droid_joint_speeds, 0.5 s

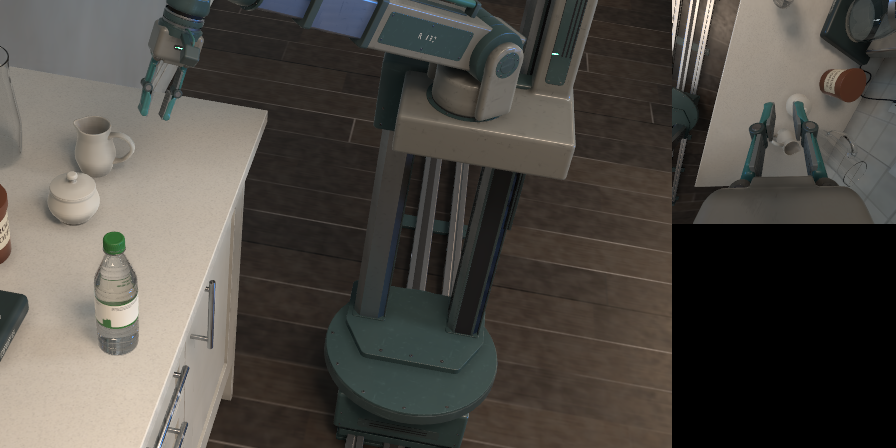R joints 50 113 108 80 7 -91 104, 508 -506 274, 33 -21 -92, 40 -86 33, 23. Torso joints 652. Camera 1866 -104 1220, -77 -5 -64, -15 98 10

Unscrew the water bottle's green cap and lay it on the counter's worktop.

[-0.37, -0.01, 0.027, 0.028, -0.17, 0.20, 0.40, 0.76, 0.000]
